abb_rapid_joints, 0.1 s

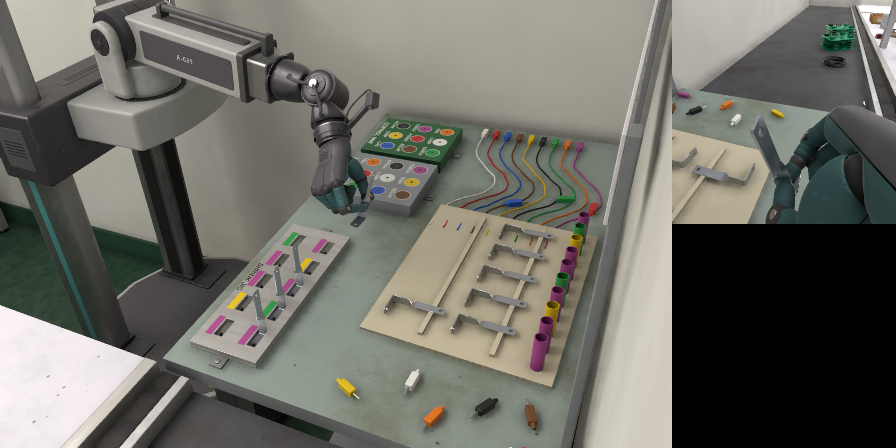R joints 10 85 29 -43 -53 111, 678 -204 923, 59 -4 -81, -4 -100 2, 0, tips 17 41 103, 20 52 102, 7 32 70, -8 29 64, -17 31 56. Torso joints 619. Base. Camera 1064 -983 1517, -41 71 -57, 89 45 -7
MoveAbsJ [9.8,85.2,28.6,-42.9,-53.3,111.4], vmax, fine, tool0;
g_MoveTo 0.0;
Set_thumb [17.4,40.8,103.2];
Set_index [19.9,52.0,102.1];
Set_middle [6.8,32.1,69.9];
Set_ring [-8.1,28.9,64.3];
Set_little [-17.0,31.2,56.0];
Set_torso [618.5];
Set_base [0.0,0.0,0.0];

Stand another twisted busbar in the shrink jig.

MoveAbsJ [9.9,85.3,27.6,-42.8,-53.2,111.3], vmax, fine, tool0;
Set_thumb [18.7,50.3,98.0];
Set_index [21.8,43.2,96.0];
Set_middle [6.7,32.3,70.4];
Set_ring [-8.2,28.9,62.9];
Set_little [-16.5,31.0,57.3];
Set_base [-34.9,-10.3,-0.1];
